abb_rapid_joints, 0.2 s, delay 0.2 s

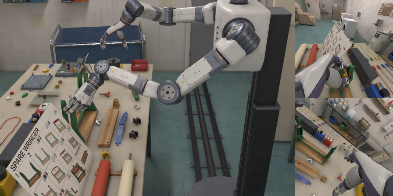R joints 75 38 -63 104 -130 90 -124, 607 -148 345, 0 0 -100, 100 0 0, 96, tips 15 -12 123, 21 106 124, 4 106 125, -13 107 122, -28 104 102. L joints 48 4 -32 60 -25 -83 131, 769 211 197, 70 -1 -71, 1 -100 3, 23, tips 15 -28 124, 24 -65 125, 6 -66 125, -10 -43 56, -22 -42 51. Torso joints 781. Base. Camera 362 1465 882, 5 -89 -45, -100 -5 -2
T_ROB_R: MoveAbsJ [74.5,38.0,-63.0,103.9,-130.2,89.8,-124.0], vmax, fine, tool0;
T_ROB_R: g_MoveTo 96.0;
T_ROB_R: Set_thumb [14.9,-12.0,123.1];
T_ROB_R: Set_index [21.1,105.6,124.2];
T_ROB_R: Set_middle [3.9,106.3,125.3];
T_ROB_R: Set_ring [-12.6,106.7,121.6];
T_ROB_R: Set_little [-28.1,104.4,102.2];
T_ROB_L: MoveAbsJ [47.8,3.9,-31.9,60.2,-25.0,-82.7,130.8], vmax, fine, tool0;
T_ROB_L: g_MoveTo 22.5;
T_ROB_L: Set_thumb [14.6,-27.7,123.9];
T_ROB_L: Set_index [23.9,-64.9,125.4];
T_ROB_L: Set_middle [6.2,-65.5,124.7];
T_ROB_L: Set_ring [-10.0,-42.7,55.7];
T_ROB_L: Set_little [-21.8,-41.8,51.0];
Set_torso [780.9];
Set_base [0.0,0.0,0.0];

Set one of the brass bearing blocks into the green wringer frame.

T_ROB_R: MoveAbsJ [74.5,38.1,-62.9,104.0,-130.1,89.8,-124.0], vmax, fine, tool0;
T_ROB_L: MoveAbsJ [45.7,2.3,-32.6,51.5,-27.8,-74.9,137.0], vmax, fine, tool0;
T_ROB_L: g_MoveTo 8.1;
T_ROB_L: Set_thumb [16.6,-44.6,119.2];
T_ROB_L: Set_index [22.6,-56.0,122.9];
T_ROB_L: Set_middle [5.8,-57.8,121.6];
T_ROB_L: Set_ring [-10.1,-42.6,55.9];
T_ROB_L: Set_little [-21.3,-41.5,51.2];
